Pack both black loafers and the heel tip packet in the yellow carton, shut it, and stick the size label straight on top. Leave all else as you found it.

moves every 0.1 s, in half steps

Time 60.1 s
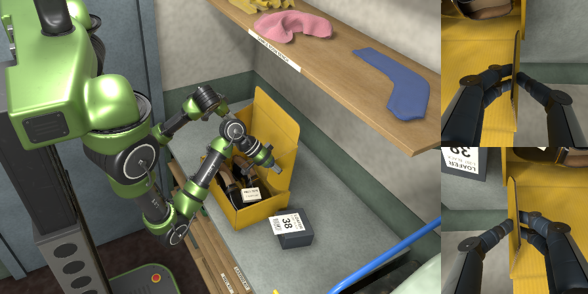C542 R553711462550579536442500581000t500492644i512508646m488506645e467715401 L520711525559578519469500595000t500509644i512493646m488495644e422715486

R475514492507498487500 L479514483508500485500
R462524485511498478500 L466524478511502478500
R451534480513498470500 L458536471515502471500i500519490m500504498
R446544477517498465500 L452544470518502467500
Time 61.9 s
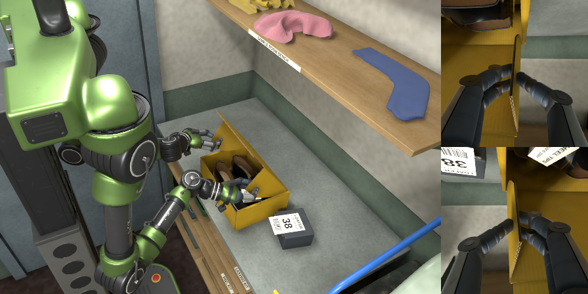C542 R536730453578537550444508582000t500492644i512508646m488505645e441715364 L504730517587536533467492594000t500509644i512493646m488495645e375714483

L495500495t500501500i500499500m500499500
L484494490t500502500i500498500m500498500
L470488487t500503500i500497500m500496500
Ri500476486 L445476481t500503500i500496500m500495500
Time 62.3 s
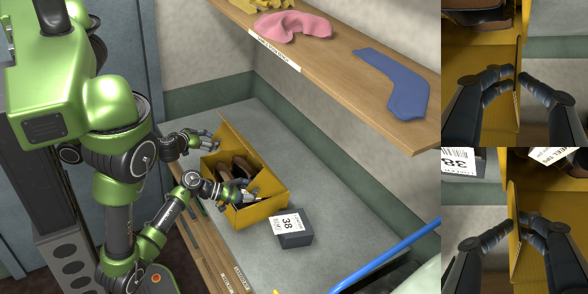C542 R536730453578537550443507582000t500492644i512508646m488505645e441715364 L502729515587537533467492594006t500514645i512490646m488492645e373713484

L425464480501502504500t500512500i500486500m500486501
L415452488505504512500t500523499i500479500m500478502
L416442507509506521500t500528499i500474500m500472502
L436436534515508530500t500519500i500480500m500478501
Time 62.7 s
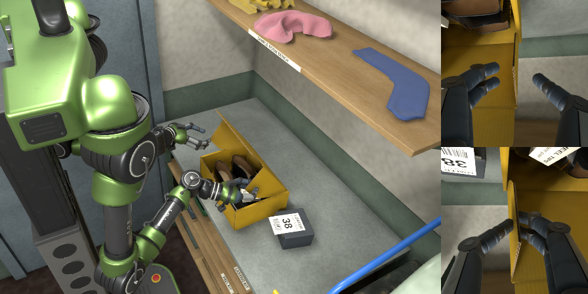C542 R536730453578536551443508582000t500492644i512508646m488506645e441715364 L489722514585542532470487595054t500539645i512467647m488468647e362709486

L463434559518506537500t500508501i500488500
L496434583521504540500
L525436601521502540500
Rt500517491i500476485m500498499 L552436607519504540500
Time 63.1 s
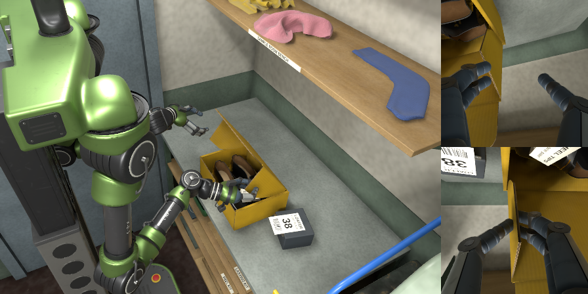C542 R536730453578536551443508582000t500492644i512508646m488506645e441715364 L488712527575556535477471593067t500543646i512459647m488459647e366710478

L569434605517508539500i500499500
L582432587513514538500
R499502504498500500500 L589430567511522540500
L592430536507528539500
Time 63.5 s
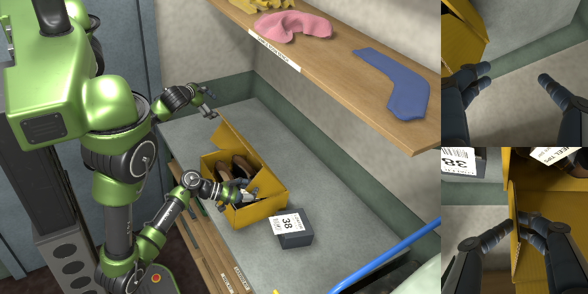C542 R536730453578536550444508582000t500492644i512508646m488506645e441715364 L501702540564569534493462592067t500543646i512459647m488459647e395717480

L590432509506534536500
L584436483504538534500
L579440463502540533500
L573446445503542532500
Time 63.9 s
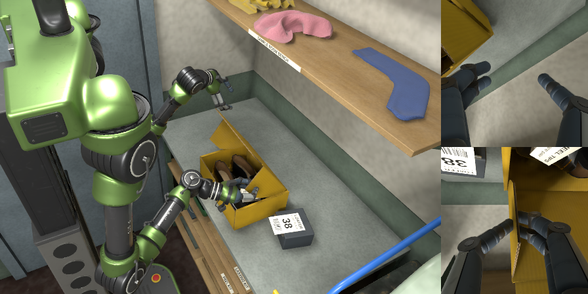C542 R536730453579536550444508582000t500492644i512508646m488506645e441715364 L514693539557578525515460591067t500543646i512459647m488459647e420716489

L565450433501542531500
L560454422501542529500
L553458414501542529500
L547464408501542531500
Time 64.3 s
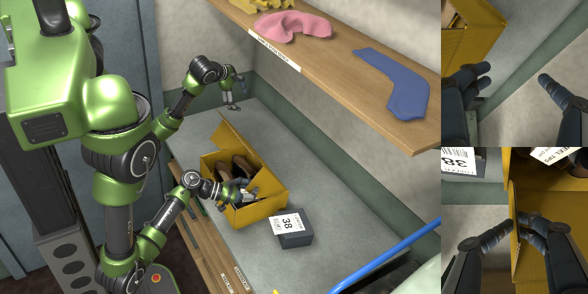C542 R536730453579536550444508582000t500492644i512508646m488506645e441715364 L525686525545588512545465582067t500543646i512459647m488459647e437710491

L540470403501542531500
Rt500517492i500476485m500499500 L532476399500540533500
L524480399500540533500
L519488402500538533500
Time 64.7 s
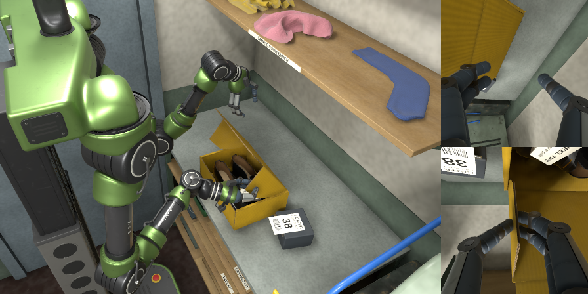C542 R536730453579536550444508582000t500492644i512508645m488506645e441715364 L530682509530595504568475569067t500543646i512459647m488459647e450704489

L514496407500538533500
L510508416500538535500
L504518425500536535500
L494526439500530533500
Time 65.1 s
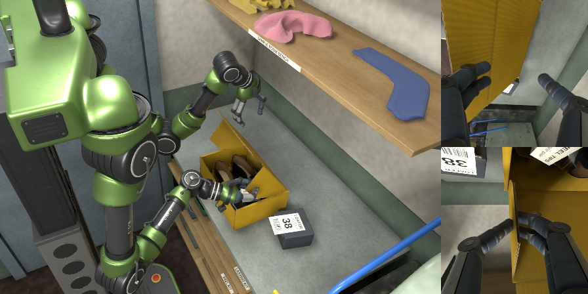C542 R536730453579536550444508582000t500492644i512508645m488507646e441715364 L532684495512599501584490553067t500543646i512459647m488459647e458699485

L483534449499524529500
L469540460499518520500
L457546467499510514500
L455554475497506512500
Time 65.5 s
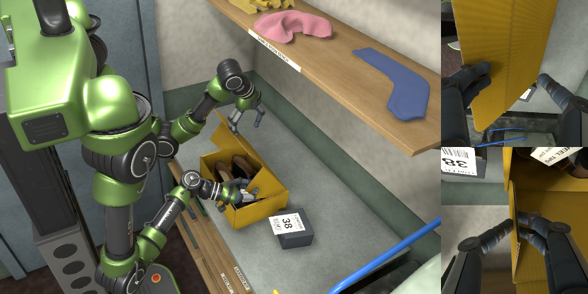C542 R536730453578537550444508582000t500492644i512508645m488507646e441715364 L527690488500600500589500545066t500543646i512460647m488460647e457700482

L461564482495502513500
L474574490492500517500
L487582495489500522500m500497500
Rt500515493m500497499 L503586503486500525500i500497501m500496501
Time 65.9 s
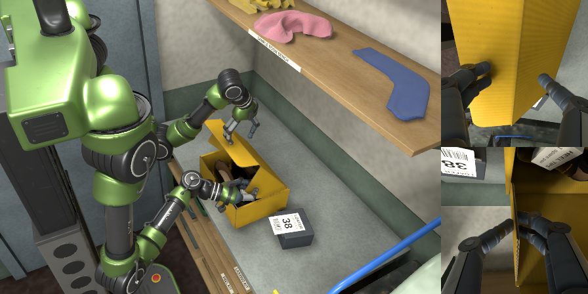C542 R536731453578537550444508582000t500493644i512508646m488507646e441715364 L523701486489599495589512544067t500543646i512459646m488459646e452703482

L516584510486498525500
L525574514489498522500i500499500
L527562515492498517500
L521546513i500502500
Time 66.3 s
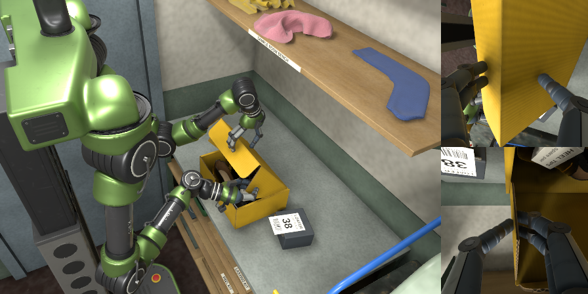C542 R536731453578537550444508582000t500493644i512508646m488507646e441715364 L527711488476596488586527543071t500543646i512455646m488455647e454702484

R496496501 L516532512497500503500i500503500m500503500
L508520508i500504500
Lt500495499
L501508504500498498500t500494499i500505500m500504500
